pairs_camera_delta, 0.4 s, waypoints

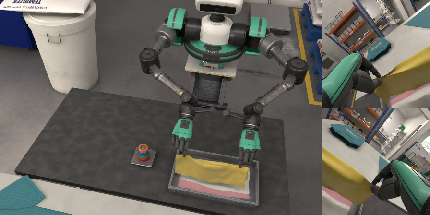R 93 185 1313, -9 93 35, -20 32 -92, 0, tips 15 38 124, 17 52 125, 7 44 66, -10 42 59, -21 41 53. L 310 220 1268, -10 94 34, 21 -31 93, 0, tips 15 -37 124, 17 -51 125, 7 -44 66, -10 -42 59, -22 -41 54. Base. Camera 1193, 1 -74 -67

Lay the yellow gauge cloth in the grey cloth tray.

R: position x=+21 y=+48 z=+18 rotation rx=-2.0 ry=-0.5 rz=+0.0 thumb thumb_x=+1 thumb_y=+5 thumb_z=-1 index index_x=+0 index_y=-4 index_z=-2 middle middle_x=+0 middle_y=+0 middle_z=+0 ring ring_x=+0 ring_y=+0 ring_z=-1 little little_x=+0 little_y=+0 little_z=+0 | L: position x=+21 y=+47 z=+20 rotation rx=-1.6 ry=-1.0 rz=+0.0 thumb thumb_x=+0 thumb_y=-4 thumb_z=-1 index index_x=+1 index_y=+4 index_z=-2 middle middle_x=+0 middle_y=+0 middle_z=+0 ring ring_x=+0 ring_y=+0 ring_z=+0 little little_x=+0 little_y=+0 little_z=+0 | base forward=+0 left=+0 turn_left=+0.0
